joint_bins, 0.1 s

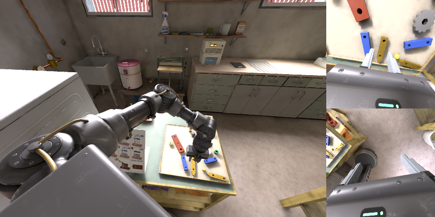R joints -27 134 18 109 -61 31 135, 450 -469 1202, 0 0 -100, 0 -100 0, 110. L joints 80 7 -112 90 -67 -10 18, 470 70 872, 0 1 -100, 43 -90 0, 36. Torso joints 843. Base. Head 35 41. Camera 119 47 1547, 61 43 -66, 57 -82 0

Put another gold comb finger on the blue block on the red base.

128 128 128 128 128 128 128 255 127 127 128 127 128 128 128 84 128 128 128 128 128 128
